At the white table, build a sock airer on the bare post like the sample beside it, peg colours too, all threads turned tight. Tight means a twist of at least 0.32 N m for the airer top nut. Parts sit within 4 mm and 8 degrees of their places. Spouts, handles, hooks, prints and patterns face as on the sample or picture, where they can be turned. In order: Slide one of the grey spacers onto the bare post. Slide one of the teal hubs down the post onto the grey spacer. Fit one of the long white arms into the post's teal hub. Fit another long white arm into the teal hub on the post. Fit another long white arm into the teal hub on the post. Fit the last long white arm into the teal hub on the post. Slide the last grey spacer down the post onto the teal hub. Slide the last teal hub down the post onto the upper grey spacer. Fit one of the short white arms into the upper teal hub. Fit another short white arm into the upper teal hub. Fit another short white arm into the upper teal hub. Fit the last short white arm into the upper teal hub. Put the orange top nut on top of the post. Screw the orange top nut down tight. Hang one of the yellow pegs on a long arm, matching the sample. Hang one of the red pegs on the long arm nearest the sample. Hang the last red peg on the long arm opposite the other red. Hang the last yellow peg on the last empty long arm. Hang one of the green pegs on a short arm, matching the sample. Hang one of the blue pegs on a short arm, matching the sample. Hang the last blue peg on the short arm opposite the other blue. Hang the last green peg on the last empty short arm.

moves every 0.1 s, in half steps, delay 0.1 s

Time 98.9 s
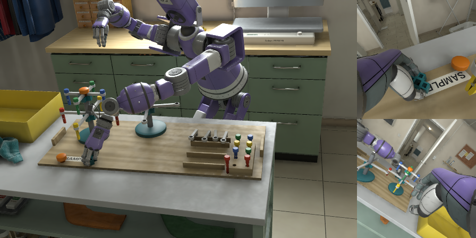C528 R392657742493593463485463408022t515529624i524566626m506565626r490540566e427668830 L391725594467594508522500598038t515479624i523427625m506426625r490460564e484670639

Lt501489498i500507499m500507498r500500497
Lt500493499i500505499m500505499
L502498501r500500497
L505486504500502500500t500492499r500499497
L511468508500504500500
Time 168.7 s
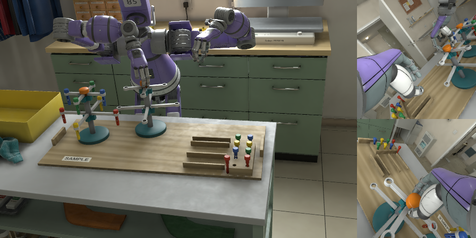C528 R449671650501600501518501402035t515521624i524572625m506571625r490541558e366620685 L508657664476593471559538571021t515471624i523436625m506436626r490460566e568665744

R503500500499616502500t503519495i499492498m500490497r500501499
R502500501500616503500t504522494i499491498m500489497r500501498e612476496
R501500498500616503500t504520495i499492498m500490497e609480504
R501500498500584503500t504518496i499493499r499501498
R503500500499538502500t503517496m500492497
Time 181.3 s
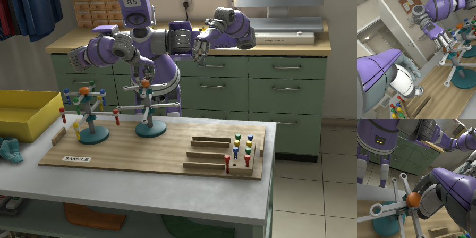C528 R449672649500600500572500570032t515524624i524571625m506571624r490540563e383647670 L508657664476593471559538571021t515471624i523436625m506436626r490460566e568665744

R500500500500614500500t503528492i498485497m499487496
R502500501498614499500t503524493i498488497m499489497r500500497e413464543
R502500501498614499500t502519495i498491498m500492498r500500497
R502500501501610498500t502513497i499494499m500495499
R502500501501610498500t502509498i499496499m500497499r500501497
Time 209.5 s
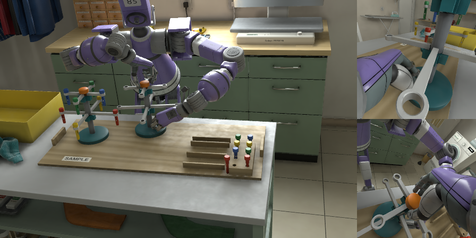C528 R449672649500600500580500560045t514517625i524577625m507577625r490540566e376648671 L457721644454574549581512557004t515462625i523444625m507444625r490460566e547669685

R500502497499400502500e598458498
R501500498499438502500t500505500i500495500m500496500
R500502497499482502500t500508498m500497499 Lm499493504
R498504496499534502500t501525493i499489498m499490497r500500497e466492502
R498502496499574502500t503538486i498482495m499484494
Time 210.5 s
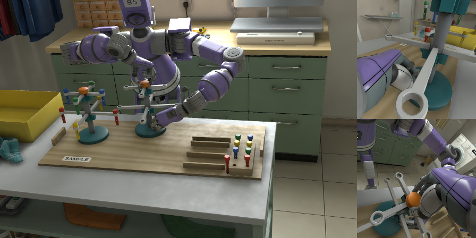C528 R449673649499600500587501549032t514523624i525571625m506570624r490540561e371642674 L457721644454574549581512557004t515462625i523444625m506444625r490460566e547670685

R501502498500590497500t504513497i498493499m500496499e441460539
R503500500500558497500t503510498i498495499m500498500r500501497
Rt503508499i499496499m500499500
Rt503509498
Rt504512498i499495499m500497499r500501499
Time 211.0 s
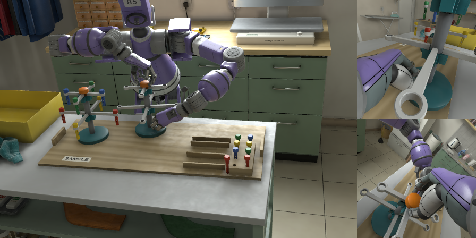C528 R449672649500600500600499490034t514521624i524571625m506570625r490541557e359635681 L457721644454574549581512557004t515462625i523444625m506444625r490460566e547670685

Rt503510498i499496499m500498499
R501500498t501503500i500499500m500499500
Rt500499500i500501500m500501500r500499501
Rt500498500i500501500m500502500
Rt501508499i500497500m500498500r500498509
Rt502520496i499491498m500492498r500499506
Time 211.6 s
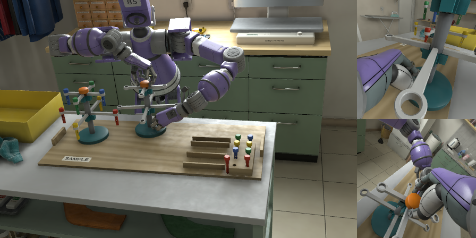C528 R449672649501600500600499490038t514519624i524572625m506571625r490541557e359635681 L457721644454574549581512557004t515462625i523444625m506443625r490460566e547670685

Rt503524494i499490498m500490497r500501501
Rt503527492i498488497m500489496r500500497
R502502497t504531490i498486496m500487495r500500497
Rt504534488i498484495m499485494r500501497
R502502497500508500500t505538486i498482495m499483494r500501497
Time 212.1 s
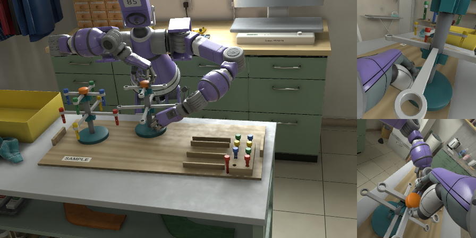C528 R449672649501600500600499490032t514522624i524570625m506569624r490540560e359635681 L457721644454574549581512557004t515462625i523444625m506444625r490460566e547670685

R501502498502542501500t505542483i498480494m499482493
R501502498502578501500t506544481i497479493m500481492r500501498e490432537 Lm500492505
R501502498500598500500
R501502498500600500500
R502502497498576499500e526442522
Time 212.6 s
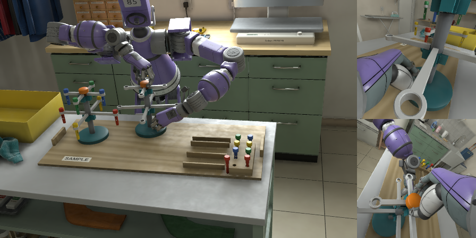C528 R449672650500600500580500440031t513523624i524569625m506569625r490542556e358624687 L457721644454574549581512557003t515462625i523444625m506444625r490460566e547670685

R502502497498538499500
hold
hold
R501502496499508502500 Lm499492504
R501502496500544503500e522502487
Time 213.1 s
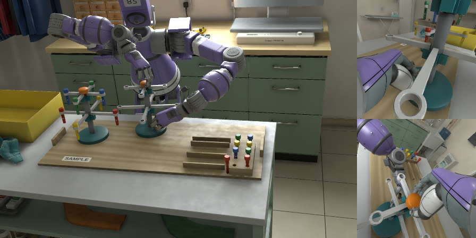C528 R449672650501600500562499421031t512523624i524569625m506569625r490542556e361617690 L457721644454574549581512557003t515462625i523444625m506444625r490460566e547669685

R502502497502578501500e543512469
R502502497500566500500e537512473 Lm499492504
R502502497498530499500
Rt510544481r499501499
hold
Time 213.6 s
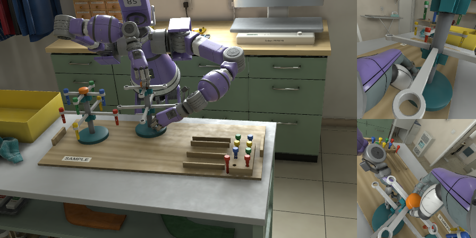C528 R449672650501600500525499403031t512523624i524569625m506569625r490542556e367618686 L457721644454574549581512557004t515462625i523444625m506444625r490460566e547670685

Rt508536487i498483495m499484493
Rt502515497i499494499m500494498r501500501 Lm500491505
Rt499500500i500501500m500501500r501499501
Rt499499500i500501500
R501502496t499499500i500502500m500502500
Rt500499499i500502500m500502500
Rt500496499i500505500m501505500r500500501
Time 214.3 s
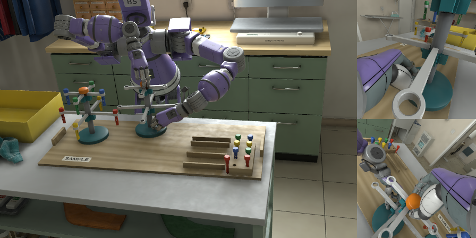C528 R449672649501600500525499403037t512519625i524572625m505571625r490542556e368618686 L457721644454574549581512557004t515462625i523444625m506444625r490460566e547669685

Rt502494499i500507500m501507500r500498505
Rt503496500i500504500m501505500r500499505
Rt503499500i500501500r500499506
Rt502502500r500499505 Lm499492505
Rr500499504
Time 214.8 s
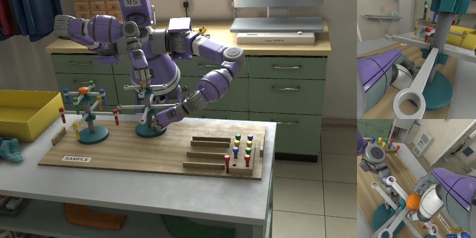C528 R449672649500600500525499403048t514514624i524577625m507577625r490541562e368618686 L457721644454574549581512557004t515462625i523444625m506443625r490460566e547669685

Lm499492506
Rr500500501
hold
Lm499491505
R501500498e501506496
R502498497500496500500e497518490
R502500497502462501500e472542487
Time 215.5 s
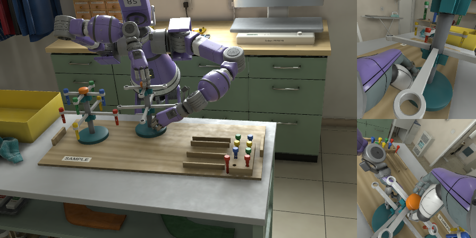C528 R449672649500600500525500403046t515516624i524577625m507577625r490540566e368618686 L457721644454574549581513557003t515462625i523444625m506444626r490460566e547669685

R500502497502424501500 Lm500490504
R498502496500402500500
R498500496500394500500
R500500497501396498500
R500502497501394498500
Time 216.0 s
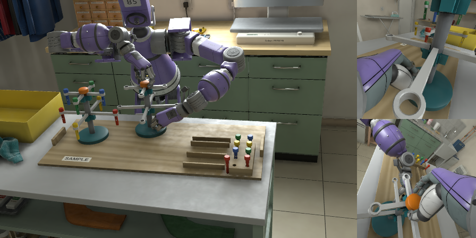C528 R449672649499600500583501444046t515516624i524577625m507577625r490540566e358632683 L457721644454574549581512557004t515462625i523444625m506443625r490460566e547670685

R500502497500394500500e525560469
R501502496500396500500
R502502497500394500500e567534463 Lm499491504
R500502497500394500500
R500502497500396500500e587500473
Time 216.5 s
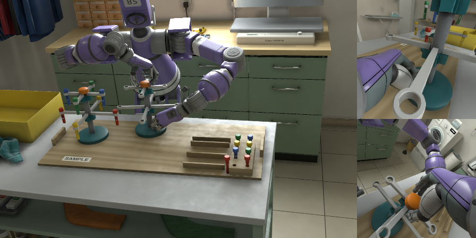C528 R449672649500600500594500534046t515516624i524577625m507577625r490540566e367647674 L457721644454574549581512557004t515462625i523444625m506443625r490460566e547670685

R501504498500396500500t500501500i500498500m500498500 Lm499492505
R501502498499396502500t500504500i500495500m500496500e605478486 Le497506498
R500502497499400502500e604468495
R500500497499434502500t500504500i500496500m500496500 Lm499492505
R500502497498476503500t500503500i500501500m500496500
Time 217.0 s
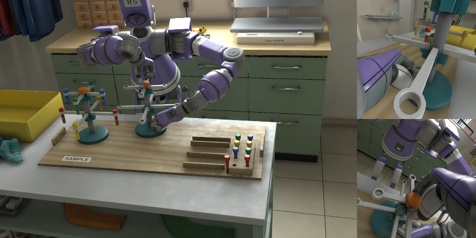C528 R450672649501600501532498595039t515519624i524573625m507574625r490540566e391644670 L457721644454574549581512557004t515462625i523444625m506443625r490460566e547670685

R498504496498530503500t500503501i500501500
R498502496499572502500t500504500i500497500
R498502496500594500500t502521495i499488498m499491497r500500498e400500510 Lm499493504
R497502498500598500500t505535487i498480495m499484494r500500497
R498502499500598500500t505535487m499484494
